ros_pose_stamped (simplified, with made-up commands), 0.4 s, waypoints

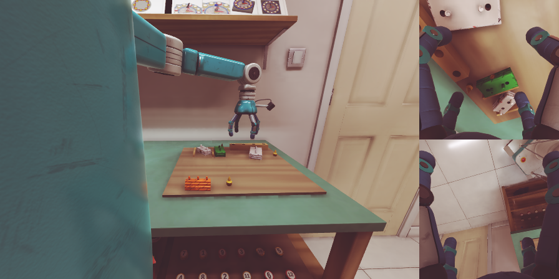R 274 -390 1247, 0 0 -100, 0 100 0, 126, tips 0 -73 123, 72 0 123, 0 72 123, -72 0 123. L 522 484 908, -2 0 -100, -19 -98 0, 98, tips 0 56 123, 56 0 123, 0 -56 123, -56 0 123. Base. Head 60 16. Camera 124 81 1036, 49 83 -28, 86 -51 0
right_pose: {position: {x: 0.2737, y: -0.3896, z: 1.2467}, orientation: {x: 0.000, y: -1.000, z: 0.000, w: 0.000}}
right_gripper: {position: 0.1261}
right_thumb: {thumb_x: 0.0000, thumb_y: -0.0726, thumb_z: 0.1232}
right_index: {index_x: 0.0724, index_y: 0.0000, index_z: 0.1233}
right_middle: {middle_x: 0.0000, middle_y: 0.0724, middle_z: 0.1233}
right_ring: {ring_x: -0.0724, ring_y: 0.0000, ring_z: 0.1233}
left_pose: {position: {x: 0.5222, y: 0.4838, z: 0.9080}, orientation: {x: 0.995, y: -0.097, z: -0.008, w: 0.001}}
left_gripper: {position: 0.0982}
left_thumb: {thumb_x: 0.0000, thumb_y: 0.0556, thumb_z: 0.1231}
left_index: {index_x: 0.0559, index_y: 0.0000, index_z: 0.1233}
left_middle: {middle_x: 0.0000, middle_y: -0.0561, middle_z: 0.1231}
left_ring: {ring_x: -0.0557, ring_y: 0.0000, ring_z: 0.1230}
base: {forward: 0.0000, left: 0.0000, turn_left: 0.000}
head: {pan: 1.039, tilt: 0.278}

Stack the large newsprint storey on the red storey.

right_pose: {position: {x: 0.2740, y: -0.3897, z: 1.2466}, orientation: {x: 0.000, y: -1.000, z: 0.000, w: 0.000}}
right_ring: {ring_x: -0.0723, ring_y: 0.0000, ring_z: 0.1233}
left_pose: {position: {x: 0.5715, y: 0.4557, z: 0.8867}, orientation: {x: 0.999, y: -0.039, z: -0.005, w: 0.000}}
left_gripper: {position: 0.0984}
left_thumb: {thumb_x: 0.0000, thumb_y: 0.0557, thumb_z: 0.1230}
left_index: {index_x: 0.0563, index_y: 0.0000, index_z: 0.1233}
left_middle: {middle_x: 0.0000, middle_y: -0.0560, middle_z: 0.1231}
left_ring: {ring_x: -0.0561, ring_y: 0.0000, ring_z: 0.1229}
base: {forward: -0.0001, left: 0.0000, turn_left: 0.000}
head: {pan: 1.037, tilt: 0.279}
